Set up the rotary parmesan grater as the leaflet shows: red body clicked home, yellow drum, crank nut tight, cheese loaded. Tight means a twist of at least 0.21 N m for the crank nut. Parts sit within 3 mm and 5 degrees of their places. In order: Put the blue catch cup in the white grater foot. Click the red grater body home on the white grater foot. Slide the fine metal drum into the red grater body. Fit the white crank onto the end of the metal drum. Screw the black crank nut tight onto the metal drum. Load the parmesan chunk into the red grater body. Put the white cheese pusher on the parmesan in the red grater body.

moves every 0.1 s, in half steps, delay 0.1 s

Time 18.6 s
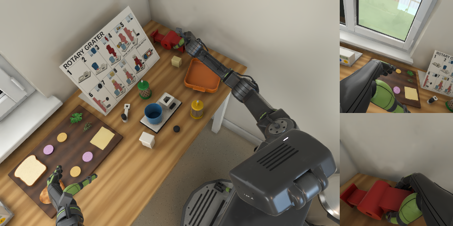C562 R493741484441572536551500586048t515513624i521576625m504577625r487576622l472589609e562719390 L413684297517559579598500480096t515512623i521394624m504394625r487393622l472396602e448716208

Rt507559473i499466489m501481494r501490498
Rt506558473l500498500
hold
Rl500498500
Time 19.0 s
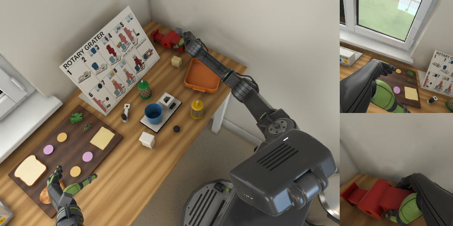C562 R493741484441572536551499586047t516514625i521577625m504576625r488576622l473585610e562719390 L413684297517559579598500480096t515512623i521394624m504394625r487393622l472396602e448716208

hold
R506486498500498500500e511492506
R514466496499494498500l500499500
R524438490500488496500
R531412481504478494500
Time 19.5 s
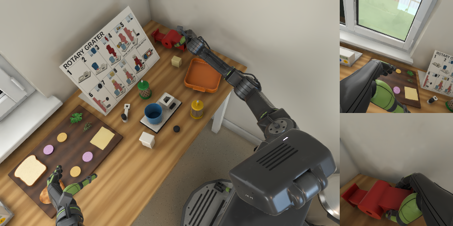C562 R495737483440573534548499588047t517515625i521577625m504576625r488576622l473584610e565717391 L413685297517559579598500480096t515512623i521394624m504394625r487393622l472396602e448716208

R530396468507468491500
R523394456511460489500i499465488l500499500
R512400447513456490500
R504414442516454491500e560466509
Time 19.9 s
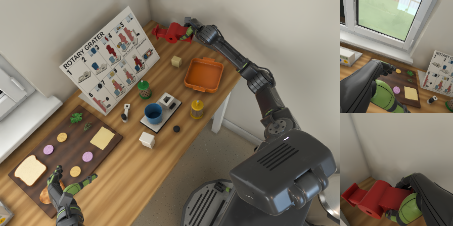C562 R500716476439576523525490596047t517515625i520577625m504576625r487576622l473583610e578712395 L413684297517559579598500480096t515512623i521394624m504394625r487393622l472396602e448716208

R499424440520454491500
R496432439524456494500
R492438438526456495500
R490446439528456495500
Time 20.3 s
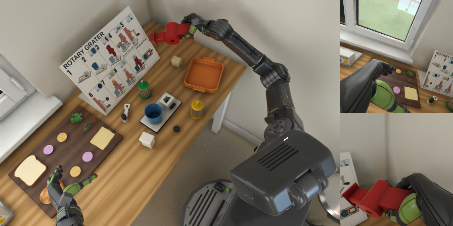C562 R500701463438577515491474596047t517515625i519577625m504576625r487575622l473582610e590706396 L413684297517559579598500480096t515512623i521394624m504394625r487393622l472396602e448716208

R490450439528456495500t503557472l500499500
R488456440530458494500
R486460441533458495500
R485466443533460495500
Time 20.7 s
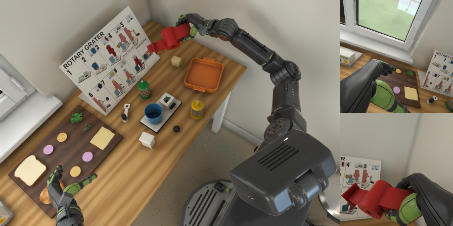C562 R497691450438578512460455580047t516515624i519577625m504576625r487575622l473581610e598700395 L413684297517559579598500480096t515512623i521394624m504394625r487393622l472396602e448716208

R485468443533460495500
R485470443534462494500
R486472445536462493500
R486474445536462492500
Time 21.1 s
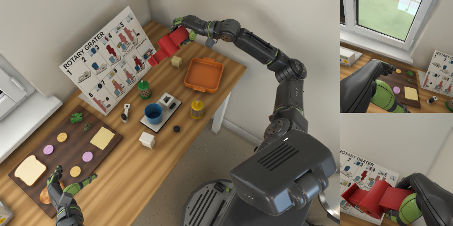C562 R493685438438578514437441550047t516515624i519577625m504576625r487576622l473581610e601697395 L413684297517559579598500480096t515512623i521394624m504394625r487393622l472396602e448716209

R484478446536462492500
R483482444537464491500
R484484446537464491500
R485484448537464491500
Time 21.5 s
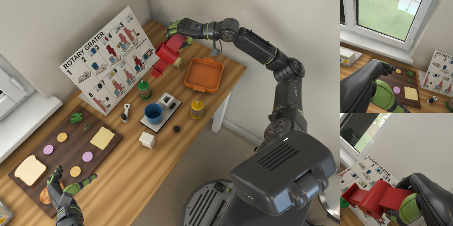C562 R489681427440578519423437513047t516515624i519577625m504576625r487576622l473581610e600696396 L413684297517559579598500480096t515512623i521394624m504394625r487393622l472396602e448716209

R485488448537466491500
R485490448538466488500
R485494448538466488500
R485496450538466486500t503557473l500499500
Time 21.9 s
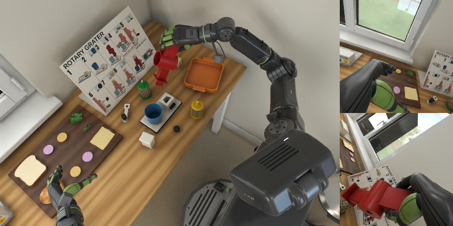C562 R485679416441577525419446475047t516515624i519577625m504576625r487576622l473581610e593697397 L413684297517559579598500480096t515512623i521394624m504394625r487393622l472396602e448716209

R485498448540466486500
R483502449540468486500
R483508449540468486500
R485510450537470485500
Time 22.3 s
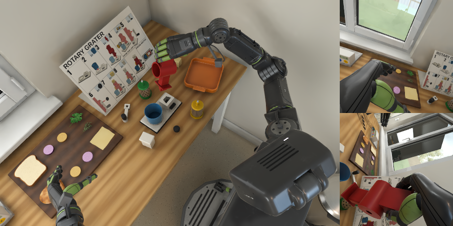C562 R481680405442575533425468442047t516515624i519577625m504576625r487576622l473580610e585697399 L413684297517559579598500480096t515512623i521394624m504394625r487393622l472396602e448716208

R487516449537470485500
R487524449538470482500
R487534449531476485500
R490542454518484492500
